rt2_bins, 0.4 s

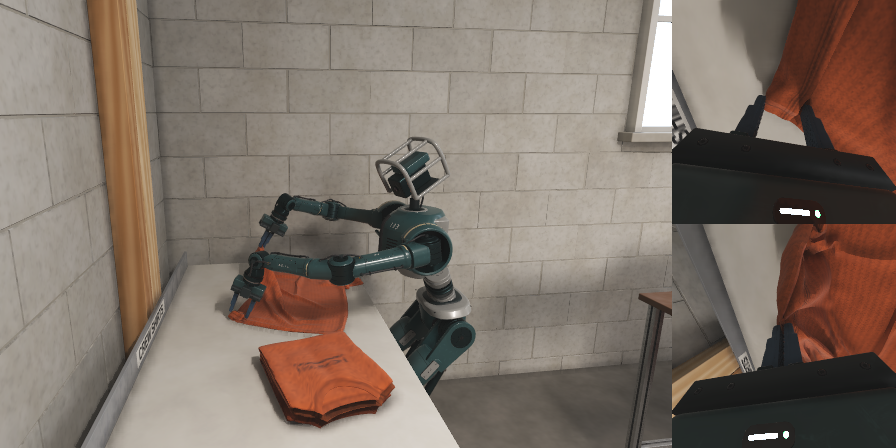R 611 -231 976, 51 0 -86, -85 -12 -51, 3. L 693 116 831, 37 -9 -92, -90 23 -38, 50. Base. Camera 579 1728 1527, -14 -96 -23, -99 14 0

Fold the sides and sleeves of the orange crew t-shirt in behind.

0 112 128 128 128 128 128 252 112 127 128 128 128 128 139 145 128 128
